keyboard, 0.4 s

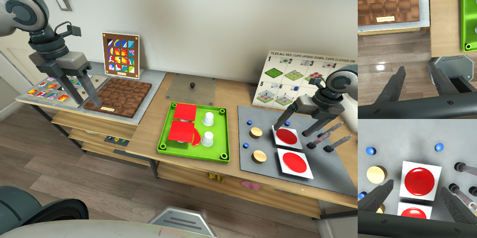R 499 496 355, 0 100 -1, 97 0 -23, 116. L -319 329 360, 0 100 0, 99 0 -17, 60. Base. Camera 587, 0 76 64, 100 0 0

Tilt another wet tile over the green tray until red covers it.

R> d2 f1
